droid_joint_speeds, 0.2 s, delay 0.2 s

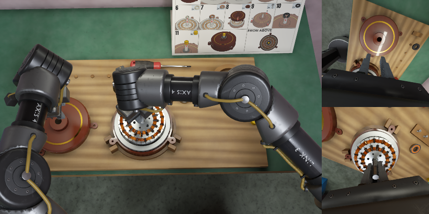R joints 113 -16 -118 59 -73 39 -35, 555 52 129, -6 -2 -100, 33 -94 0, 16. L joints 118 14 -129 63 -74 38 26, 647 252 178, 0 0 -100, 95 -33 0, 28. Torso joints 696. Base. Camera 212 142 1088, 34 -15 -93, -41 -91 0

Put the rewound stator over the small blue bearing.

[-0.04, 0.00, 0.00, 0.01, 0.02, -0.04, 0.02, 1.00, 0.00, 0.00, 0.00, 0.00, 0.00, 0.00, 0.00, 0.75, 0.000, 0.000, 0.000, 0.00]
